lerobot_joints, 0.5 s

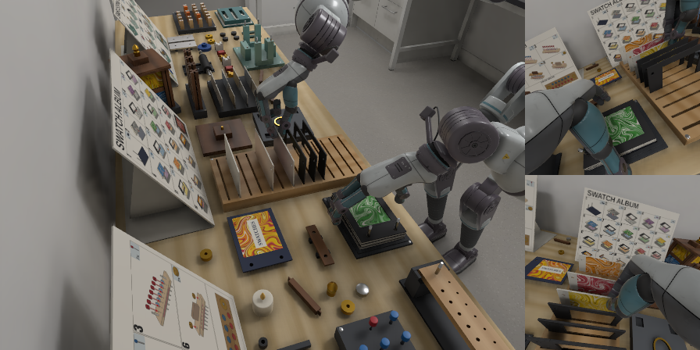R joints 103 36 -76 96 43 -74 89, 874 -73 108, 10 28 -95, 93 -37 -1, 0, tips 21 49 153, 25 66 155, 9 56 78. L joints 71 44 -39 104 48 -70 34, 790 195 47, -1 -18 -98, -99 17 -2, 119, tips 21 23 146, 30 -138 148, 6 -139 149. Torso joints 411. Base. Camera 1245 590 650, -33 -66 -67, -89 45 -1
{"right_j1.pos": 102.9, "right_j2.pos": 35.9, "right_j3.pos": -76.4, "right_j4.pos": 95.7, "right_j5.pos": 43.0, "right_j6.pos": -74.1, "right_j7.pos": 89.0, "right_grip.pos": 0, "right_thumb_x.pos": 21.1, "right_thumb_y.pos": 48.8, "right_thumb_z.pos": 152.6, "right_index_x.pos": 24.9, "right_index_y.pos": 65.9, "right_index_z.pos": 154.8, "right_middle_x.pos": 9.0, "right_middle_y.pos": 56.0, "right_middle_z.pos": 78.5, "left_j1.pos": 70.7, "left_j2.pos": 43.9, "left_j3.pos": -39.4, "left_j4.pos": 104.4, "left_j5.pos": 47.9, "left_j6.pos": -70.2, "left_j7.pos": 34.2, "left_grip.pos": 100, "left_thumb_x.pos": 21.1, "left_thumb_y.pos": 23.0, "left_thumb_z.pos": 146.1, "left_index_x.pos": 30.2, "left_index_y.pos": -138.3, "left_index_z.pos": 148.3, "left_middle_x.pos": 6.1, "left_middle_y.pos": -139.4, "left_middle_z.pos": 149.2, "t1.pos": 410.8, "forward.pos": 0.0, "left.pos": 0.0, "turn_left.pos": 0.0}

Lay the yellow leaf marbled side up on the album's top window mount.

{"right_j1.pos": 107.8, "right_j2.pos": 36.5, "right_j3.pos": -75.2, "right_j4.pos": 97.6, "right_j5.pos": 46.6, "right_j6.pos": -77.8, "right_j7.pos": 88.3, "right_grip.pos": 0, "right_thumb_x.pos": 23.3, "right_thumb_y.pos": 64.9, "right_thumb_z.pos": 146.1, "right_index_x.pos": 27.9, "right_index_y.pos": 48.7, "right_index_z.pos": 148.0, "right_middle_x.pos": 9.0, "right_middle_y.pos": 56.0, "right_middle_z.pos": 78.4, "left_j1.pos": 72.4, "left_j2.pos": 44.3, "left_j3.pos": -38.7, "left_j4.pos": 106.2, "left_j5.pos": 48.0, "left_j6.pos": -72.3, "left_j7.pos": 35.4, "left_grip.pos": 100, "left_thumb_x.pos": 21.1, "left_thumb_y.pos": 23.6, "left_thumb_z.pos": 146.1, "left_index_x.pos": 30.1, "left_index_y.pos": -138.3, "left_index_z.pos": 148.2, "left_middle_x.pos": 6.1, "left_middle_y.pos": -139.5, "left_middle_z.pos": 149.2, "t1.pos": 409.2, "forward.pos": 0.0, "left.pos": 0.1, "turn_left.pos": 0.0}
